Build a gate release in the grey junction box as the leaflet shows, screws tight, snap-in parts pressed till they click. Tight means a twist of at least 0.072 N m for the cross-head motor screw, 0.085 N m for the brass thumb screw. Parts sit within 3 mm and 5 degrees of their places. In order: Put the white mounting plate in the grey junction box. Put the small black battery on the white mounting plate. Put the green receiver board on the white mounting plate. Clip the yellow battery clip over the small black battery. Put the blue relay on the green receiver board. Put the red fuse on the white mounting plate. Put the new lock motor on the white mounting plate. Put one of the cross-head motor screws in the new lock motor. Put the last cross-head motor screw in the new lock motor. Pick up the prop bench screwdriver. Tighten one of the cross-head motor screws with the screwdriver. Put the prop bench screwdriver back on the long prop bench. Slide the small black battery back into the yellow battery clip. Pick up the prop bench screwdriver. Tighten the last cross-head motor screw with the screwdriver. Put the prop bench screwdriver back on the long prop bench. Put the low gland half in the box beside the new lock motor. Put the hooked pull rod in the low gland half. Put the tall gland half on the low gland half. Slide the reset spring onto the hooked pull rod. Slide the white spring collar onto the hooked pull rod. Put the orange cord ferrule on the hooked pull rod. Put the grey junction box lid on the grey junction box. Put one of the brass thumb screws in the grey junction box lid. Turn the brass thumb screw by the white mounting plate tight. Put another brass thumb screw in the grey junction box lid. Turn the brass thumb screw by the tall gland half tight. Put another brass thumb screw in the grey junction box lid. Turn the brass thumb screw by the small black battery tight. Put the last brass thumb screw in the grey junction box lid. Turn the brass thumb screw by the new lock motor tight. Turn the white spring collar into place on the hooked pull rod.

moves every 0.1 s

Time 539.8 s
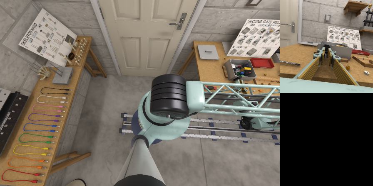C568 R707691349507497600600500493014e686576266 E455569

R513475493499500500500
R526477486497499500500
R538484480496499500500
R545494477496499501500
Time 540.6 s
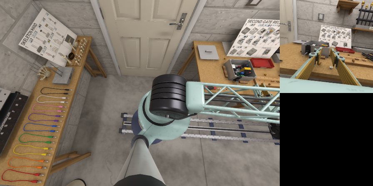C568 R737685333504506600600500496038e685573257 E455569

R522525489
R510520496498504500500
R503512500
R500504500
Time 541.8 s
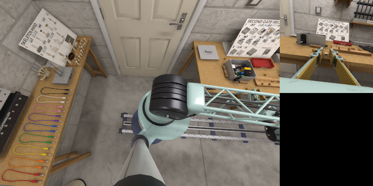C568 R743699330506509599600500494029e685586255 E455569

hold
hold
hold
hold
R500500500500500500471
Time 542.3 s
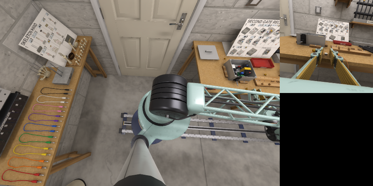C568 R743699330507509599600500493029e686586255 E455569

hold
hold
hold
hold
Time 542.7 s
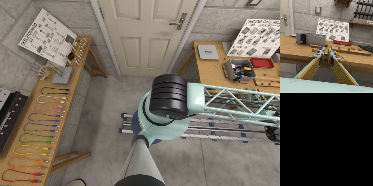C568 R743699330507509599600500493012e686586255 E455569

hold
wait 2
R500492500499500500500
R499484500496500500500
R496480501489500500500
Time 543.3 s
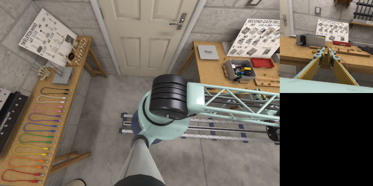C568 R743695330507510599600500493012e685581255 E455569

R493481503483499501500
R490482504480498502500
R488484505478498502500
R485486506477498502500
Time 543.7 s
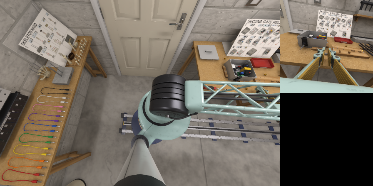C568 R739688331508534594600499491012e681553260 E455569

R481487507476498502500
R479489508475498503500
R477490509474498503500
R475493509473497503500
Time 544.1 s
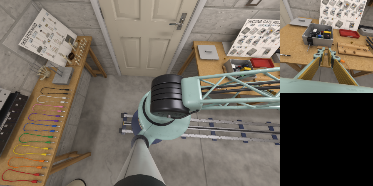C568 R730683335507563577600499492012e672524273 E455569

R475495509473498503500
R475497510473499503500
R475499510473499503500
R476501509474499502500
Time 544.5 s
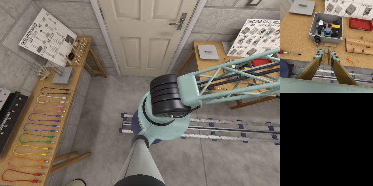C568 R720682338504584554600500493012e660505292 E455569

R481502508477499502500
R485503506480499502500
R488504505482499502500
R490505505484499501500
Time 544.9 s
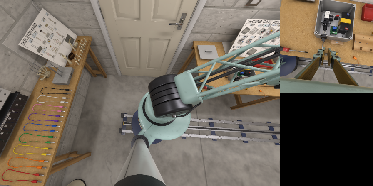C568 R712683341501597525600500494012e653498308 E455569

R491505505484500501500
R492505504484500501500
R493510503483500501500
R494516502483500501500
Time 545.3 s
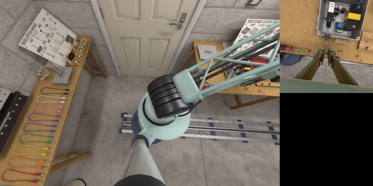C568 R708685342500600504600501494012e651499321 E455569

R497519503486500500500
R500516505
R501510504
hold
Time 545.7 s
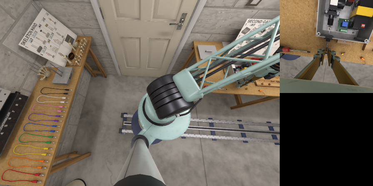C568 R707692343499600491600500494012e652505330 E455569

R500501500
R500500500500500500500
hold
hold
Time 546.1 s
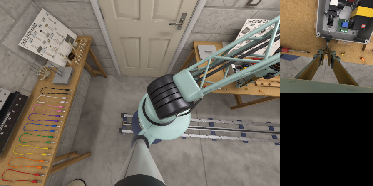C568 R707692344499600491600500494012e652505330 E455569

R500501502501500500500
R500502504503500500500
R500502505503499500500
R500501506
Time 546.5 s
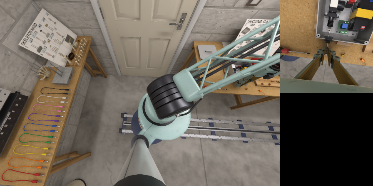C568 R707693345500600494600500495012e653506330 E455569

R500500507501500500500
R501500506
R501500504
R500500502
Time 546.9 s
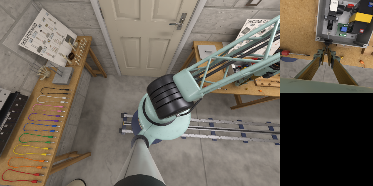C568 R707693348499600494600500494012e653506331 E455569

hold
hold
hold
R500500503
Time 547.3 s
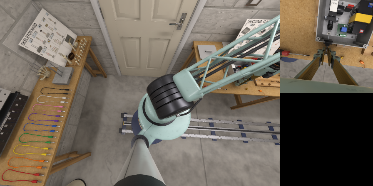C568 R707693348500600495600500494012e652506331 E455569

R500500506
R500500507
R501500507
hold
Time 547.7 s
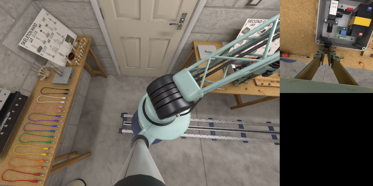C568 R707693350499600494600500494012e652506333 E455569

R500500502
hold
hold
hold
hold
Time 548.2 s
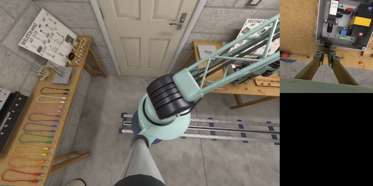C568 R707693350499600494600500494012e652506333 E455569

R501500501501500500514
hold
hold
R500500500
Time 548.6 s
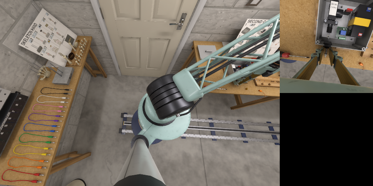C568 R707693350499600495600500494026e652506333 E455569

R500498499
R500492500
R500484500
R501477499
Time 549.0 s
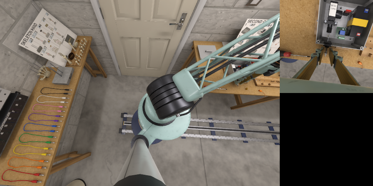C568 R707689350500600495600500494026e651504332 E455569

R504474498500499500511
R516478495500493500500
R530483490500485501500
R538491487500478501500
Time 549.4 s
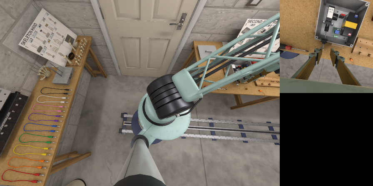C568 R714679348500600495600500506037e649499328 E455569

R539496486501474501500
R541499486501472500500
R543501485501472500500
R543505485502472500500
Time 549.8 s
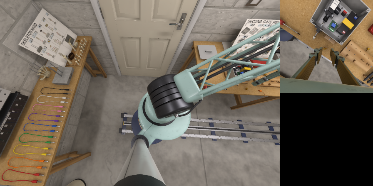C568 R732678342499600497589502546037e656506322 E455569

R543507485502473499500
R541511486502473499500
R538515487501473499500
R534521488501479498500
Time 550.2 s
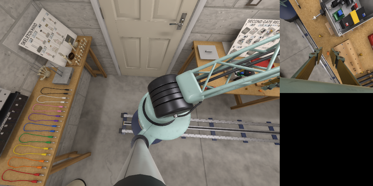C568 R748681336498600499566502575037e666519316 E455569

R528525490501486498500
R518523494501493498500
R509519498
R502510500500500497500
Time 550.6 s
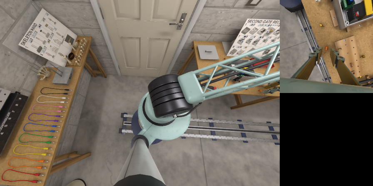C568 R758692333498600500551501586037e672531314 E455569

hold
hold
R500499500
R500501500500501500491
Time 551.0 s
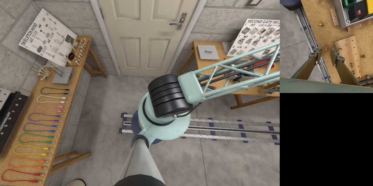C568 R759692333500600500551500586037e671530314 E455569

R499505500
R499510500
R500512500
R500510500500500499500
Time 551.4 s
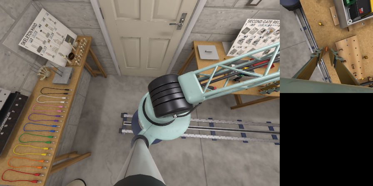C568 R758695333499600500551500586028e672533314 E455569

R499506500
hold
hold
hold
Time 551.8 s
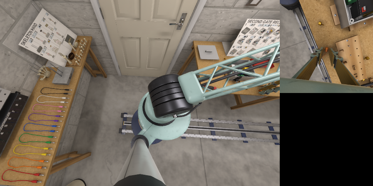C568 R758697333500600500551500586028e673533314 E455569

R500500500500500500472
hold
hold
hold
hold
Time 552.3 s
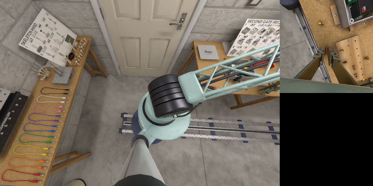C568 R758697333500600500551500586013e673533314 E455569

hold
hold
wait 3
R499491500499502500500
R496481500499505501500
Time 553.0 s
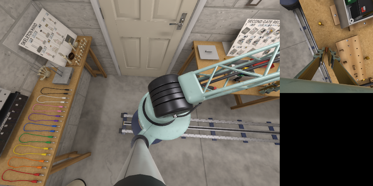C568 R758697333500600500552500586012e672532315 E455569

R487474501498512503500
R478474501498519505500
R467478502497523507500
R458481502497524507500
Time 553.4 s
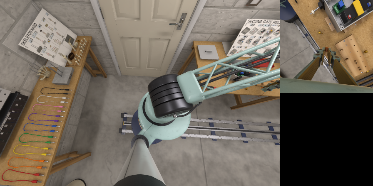C568 R749685333496600498573504569012e667522316 E455569

R452487502497524508500
R448491502497524508500
R448497502497524509500
R449501502497524509500
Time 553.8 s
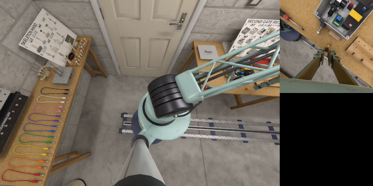C568 R727681334487599497592513538012e660511317 E455569

R454505502498524509500
R460508502498523508500
R470514502498522507500
R480520502498519507500
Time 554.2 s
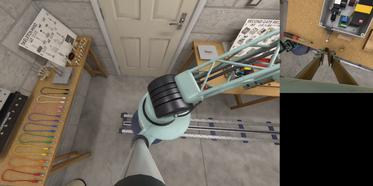C568 R710685335478598500598522503012e659509317 E455569

R490520503499511505500
R497516504
R499509503
hold
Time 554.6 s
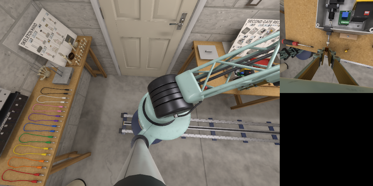C568 R707692336474596501596526494012e662515318 E455569

hold
hold
hold
R500500500
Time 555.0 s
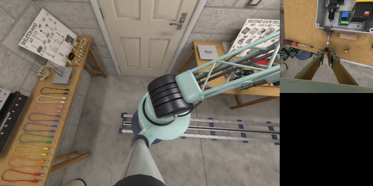C568 R708692337474597501596526494012e662514318 E455569

hold
hold
hold
hold
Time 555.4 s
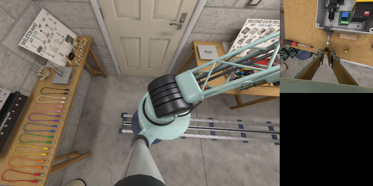C568 R708692337474597501596526494012e662514318 E455569

hold
hold
hold
hold
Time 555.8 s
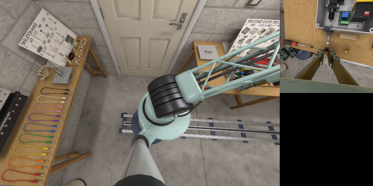C568 R708692337474597501596526494012e662514318 E455569

hold
hold
R500503501503500500500
R501505503505499500500
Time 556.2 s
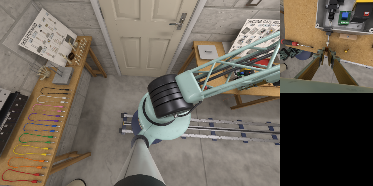C568 R708692337474597502596526494012e662514318 E455569

R501503505
R501501507502500500500
R500500507
R500500506
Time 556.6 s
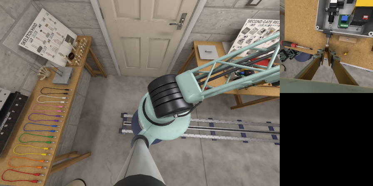C568 R708693339474596506596526496012e663515318 E455569

hold
hold
hold
R501500503
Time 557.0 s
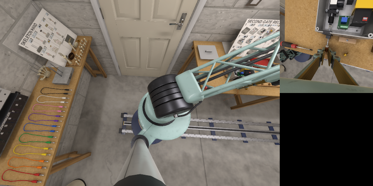C568 R708693340474596506596526496012e663515318 E455569

R501500506
hold
R500500504
hold
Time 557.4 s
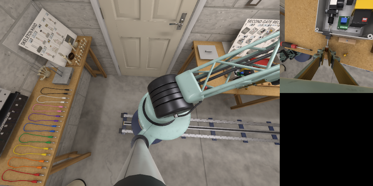C568 R708693341474596505596526496012e663516319 E455569

hold
R500500501
R500501497
R499501494
R499501493
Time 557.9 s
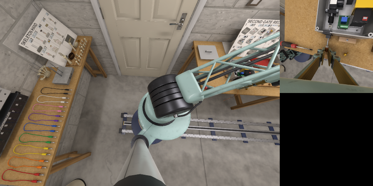C568 R708693339474596506596526496012e663515317 E455569

R500500495
hold
hold
hold
R499500501500500500500
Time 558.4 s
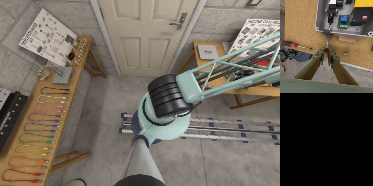C568 R708693339474596506596526496012e663515317 E455569

R499500502
R500500504501501500500
R500500505
hold
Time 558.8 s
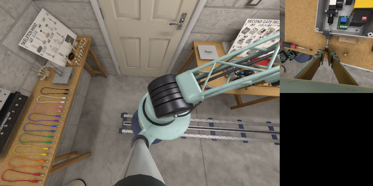C568 R708693340474596507596526495012e663515317 E455569

hold
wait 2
R500500500500500500513
hold
hold
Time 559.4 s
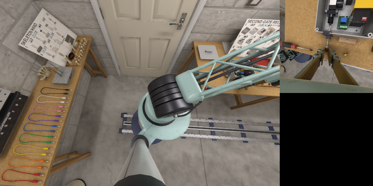C568 R708693340474596507596526495020e663515317 E455569

hold
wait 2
R500499500
R500493500
R500485501
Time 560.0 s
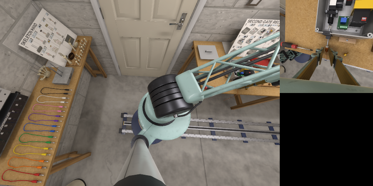C568 R708692340474596507596526495026e662514317 E455569

R500479502500498500500
R499477504500496499512
R496476510501490499500
R493475515501485498500
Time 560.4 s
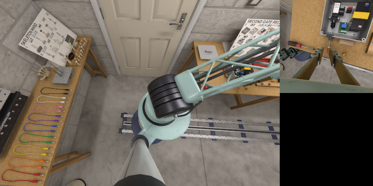C568 R707682342476597506597524503033e658507318 E455569

R494480516501487498500
R495487513500491499500
R498495507500495500500
hold
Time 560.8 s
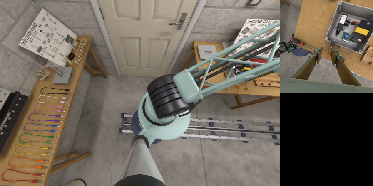C568 R705676348478597503596521518038e653502322 E455569

R500500499
hold
R499500501
R497496506501497500500
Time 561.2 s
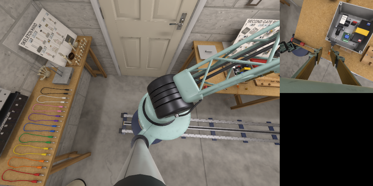C568 R705676348477597504596522518038e653502323 E455569

R494492515501492499500
R489487526501487498500
R485485536501484497500
R483486542501483497500
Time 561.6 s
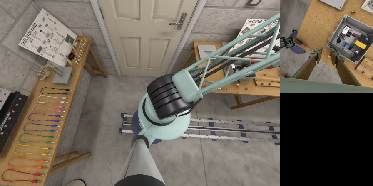C568 R700671358480598502592519535038e647498330 E455569

R482489546501483497500
R482491547502483498500
R480493547502483498500
R481496547502484498500
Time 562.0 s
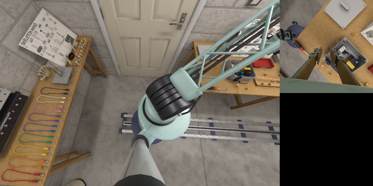C568 R692667379484599498580514558038e638494344 E455569

R481499548502484498500
R481500547503484498500
R481502547503485498500
R481505547503485498500
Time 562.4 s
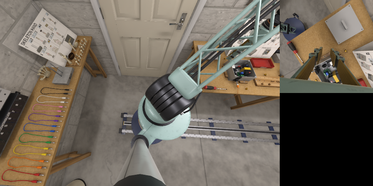C568 R684666400488599497564510576038e630495357 E455569

R481508547503484498500
R481510547503483497500
R481512546503482497500
R482516545503481497500
